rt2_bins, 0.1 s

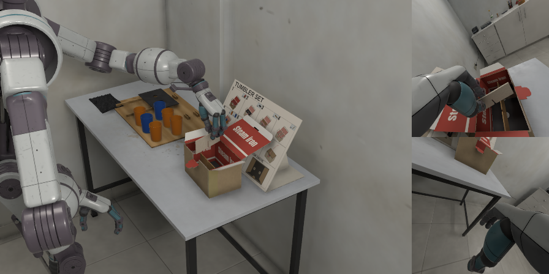R 170 -189 684, 0 1 -100, 91 -42 0, 97, tips 22 -1 153, 30 117 154, 6 117 154. L 650 -101 905, 2 -9 -100, -39 92 -9, 0, tips 21 -48 153, 34 -66 154, 9 -66 154. Base. Camera -42 -1665 1926, 33 79 -52, 92 -40 -1

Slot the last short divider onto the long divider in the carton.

0 128 128 128 128 128 128 46 128 128 128 128 128 128 128 128 128 128 127 122 127 127 117 255 128 128 128 128 128 128 128 128 128 128 128 128
